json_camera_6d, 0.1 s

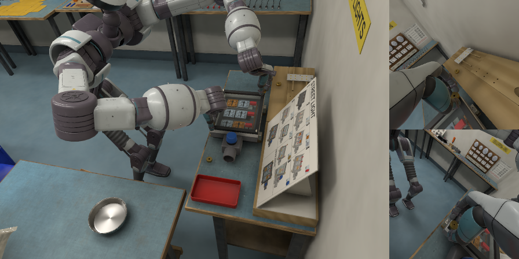R 72 -29 1212, 12 69 71, 1 -72 70, 29, tips 21 33 153, 34 83 155, 9 82 155. L 323 -190 1322, 12 69 71, -51 66 -55, 15, tips 22 -39 153, 33 -74 155, 8 -74 154. Base. Camera 1769, -12 -69 -71
{"right": {"position": [0.072, -0.029, 1.212], "rotation": [-0.993, 0.074, 0.096, 0.014, -0.718, 0.696], "gripper": 0.029, "thumb": [0.021, 0.033, 0.153], "index": [0.034, 0.083, 0.155], "middle": [0.009, 0.082, 0.155]}, "left": {"position": [0.323, -0.190, 1.322], "rotation": [0.853, 0.297, -0.430, -0.509, 0.660, -0.553], "gripper": 0.015, "thumb": [0.022, -0.039, 0.153], "index": [0.033, -0.074, 0.155], "middle": [0.008, -0.074, 0.154]}, "base": [0.000, 0.000, 0.000]}

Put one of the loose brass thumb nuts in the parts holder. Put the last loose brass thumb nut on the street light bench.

{"right": {"position": [0.072, -0.029, 1.213], "rotation": [-0.993, 0.079, 0.090, 0.006, -0.717, 0.697], "gripper": 0.020, "thumb": [0.021, 0.038, 0.153], "index": [0.034, 0.077, 0.155], "middle": [0.009, 0.076, 0.155]}, "left": {"position": [0.323, -0.190, 1.322], "rotation": [0.853, 0.297, -0.430, -0.509, 0.660, -0.553], "gripper": 0.000, "thumb": [0.026, -0.059, 0.146], "index": [0.030, -0.058, 0.148], "middle": [0.008, -0.069, 0.153]}, "base": [0.000, 0.000, 0.000]}
